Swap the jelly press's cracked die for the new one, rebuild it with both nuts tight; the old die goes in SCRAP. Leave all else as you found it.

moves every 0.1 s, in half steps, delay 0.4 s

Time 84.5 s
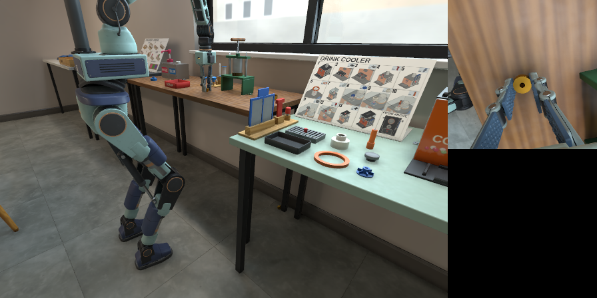C525 R477560572500600500570500571027e456416528

hold
R500504500
R500502500500500500513
R500500500
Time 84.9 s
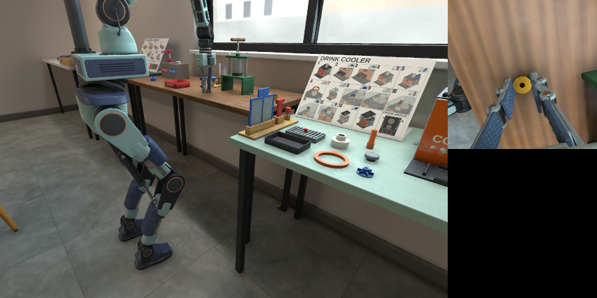C525 R477562572500600500571500570027e457417529

hold
hold
R500496500
R500476500
R504450499500506500500
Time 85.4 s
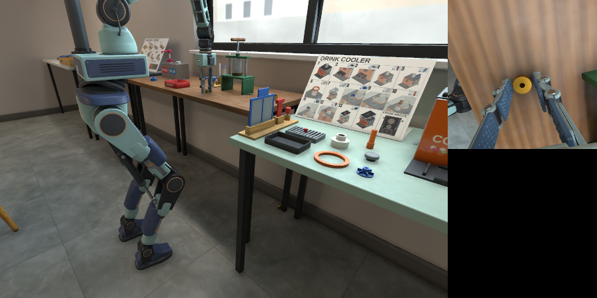C525 R477562572500600500571500570040e457417529

R513426495500526500500
R523412494500546500500
R533404492500566500500
R537400491501582502496
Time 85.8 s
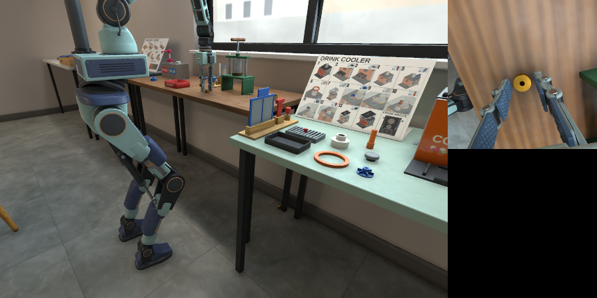C525 R477558572500600500572500570040e456416528

R537402491501588502500
R539402490499590503500
R539404490498588501500
R539404490500586500500
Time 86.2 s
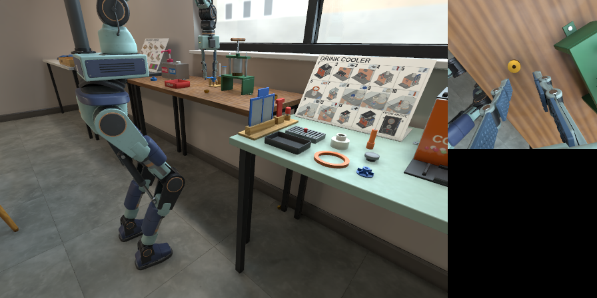C525 R482539570501600500593499537040e448406521

R537402491500584500500
R540402492499576503500
R545404496499554503500
R549408499500530500500
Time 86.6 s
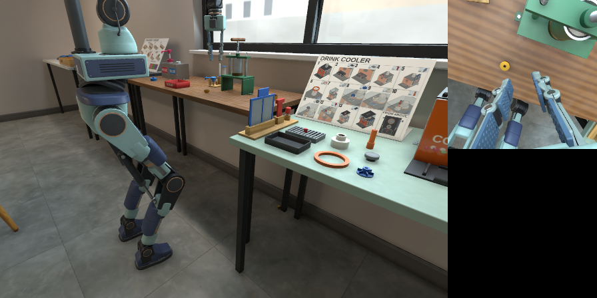C525 R491517568500600500596500471036e439399517

R555420510499514498500
R562436524
R569464543
R566494552
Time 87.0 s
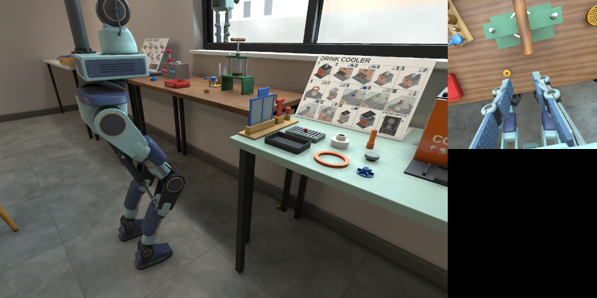C525 R500496567500600500571501429036e434397516

R553518546500498500500
R536532534
R520524518
hold
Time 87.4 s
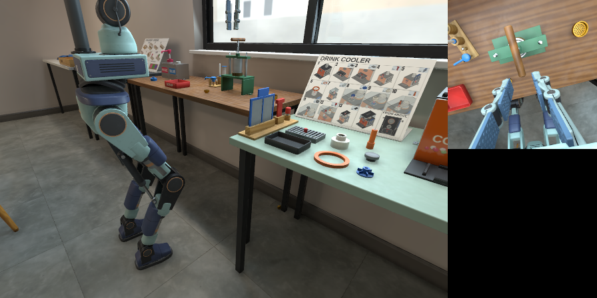C525 R513484574500600500568500426036e441402520

hold
hold
R498522501
R496540501
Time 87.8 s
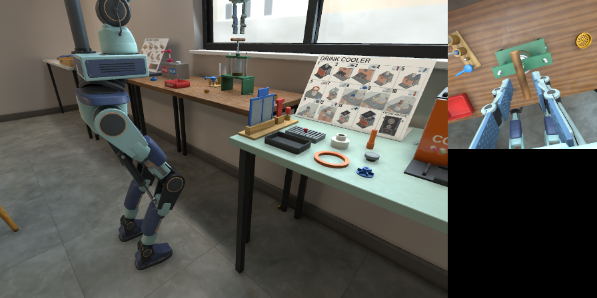C525 R520488580500600500568500427036e450410527

R498540501
R500530500
R499524498
R500520500
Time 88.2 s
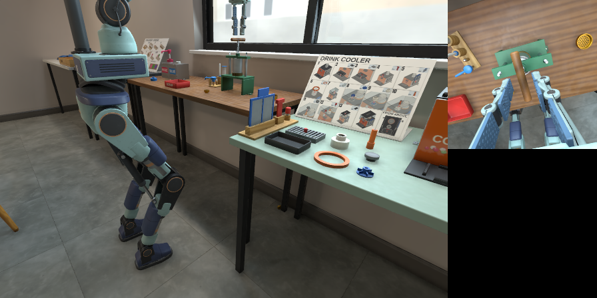C525 R519491580500600500568500427036e450410526

R500512500
hold
hold
R500500500500500500464
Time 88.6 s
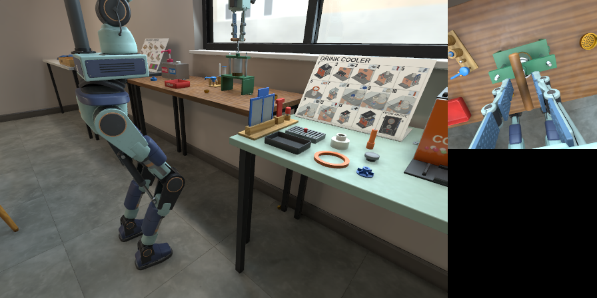C525 R519498580500600500568500427036e451411527

R500500500
hold
hold
hold
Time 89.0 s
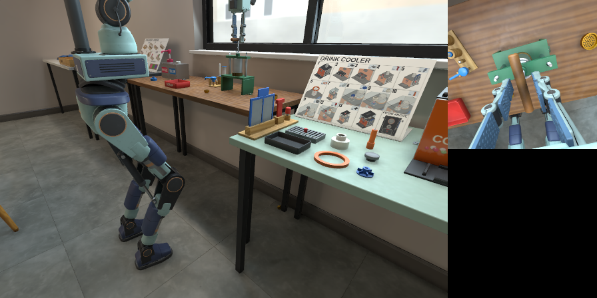C525 R519499580500600500568500427036e451411527

hold
R500496500
R500484500
R500466500
